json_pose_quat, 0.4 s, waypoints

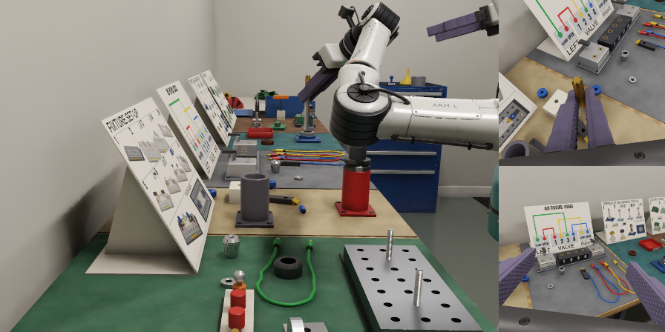R 320 -356 422, 96 0 -29, -3 -100 -8, 128. L 553 14 272, 70 -34 -62, -44 -90 0, 11. Base. Camera 129 1167 380, 43 -87 -22, -89 -45 1
{"right": {"position": [0.320, -0.356, 0.422], "rotation": [0.025, -0.803, 0.037, -0.595], "gripper": 0.128}, "left": {"position": [0.553, 0.014, 0.272], "rotation": [0.099, 0.877, -0.202, 0.424], "gripper": 0.011}, "base": [0.000, 0.000, 0.000]}

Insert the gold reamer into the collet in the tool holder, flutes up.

{"left": {"position": [0.433, -0.004, 0.290], "rotation": [0.124, 0.865, -0.253, 0.414], "gripper": 0.000}}
